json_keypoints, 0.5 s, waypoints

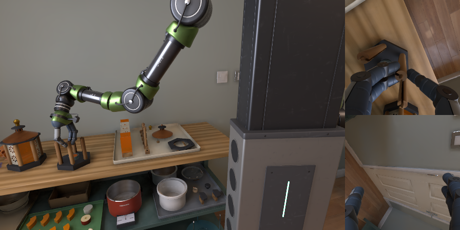R 476 -258 247, 84 -8 -54, 53 -5 84, 126, tips 0 -75 146, 12 74 147, -12 74 147. L 186 778 139, 2 -3 -100, -96 29 -3, 10, tips 0 15 145, 12 -13 147, -12 -13 146. Base. Camera -594 288 487, 96 1 -29, 0 -100 -3
{"right": {"points": [375.1, -248.0, 311.3, 437.1, -254.0, 185.3, 514.9, -261.8, 308.7], "thumb": [0.0, -74.9, 145.6], "index": [11.5, 73.7, 146.7], "middle": [-11.5, 73.7, 146.7]}, "left": {"points": [182.6, 780.8, 258.5, 171.1, 782.0, 138.2, 200.0, 773.3, 139.1], "thumb": [0.0, 14.6, 145.0], "index": [11.5, -12.9, 146.9], "middle": [-11.5, -12.7, 146.2]}, "base": [0.0, 0.0, 0.000]}

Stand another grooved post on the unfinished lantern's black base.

{"right": {"points": [375.2, -248.4, 311.2, 437.1, -254.3, 185.2, 515.0, -262.2, 308.7], "index": [11.5, 73.6, 146.7], "middle": [-11.5, 73.6, 146.7]}, "left": {"points": [183.8, 782.0, 254.2, 163.2, 785.5, 133.6, 209.1, 771.6, 134.9], "thumb": [0.0, 23.4, 145.0], "index": [11.5, -22.6, 146.8], "middle": [-11.5, -22.3, 146.2]}, "base": [0.0, -0.6, 0.000]}
